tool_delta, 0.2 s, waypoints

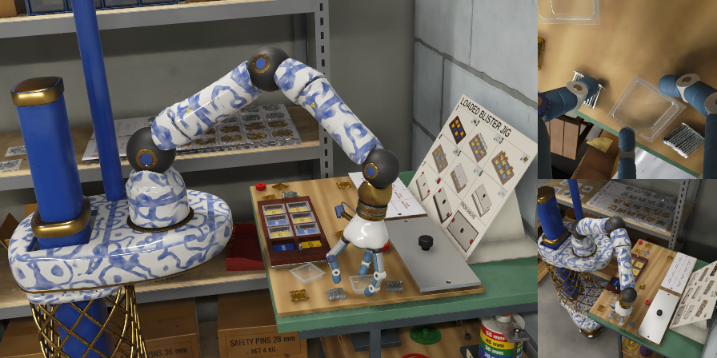R 135 731 1174, -20 98 -1, 98 20 4, 65, tips 0 -39 147, 36 20 146, -36 20 147. Base. Camera 766, -3 39 92, 100 6 0

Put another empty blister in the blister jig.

R501495478500500500498t500500500i499500500m502500500
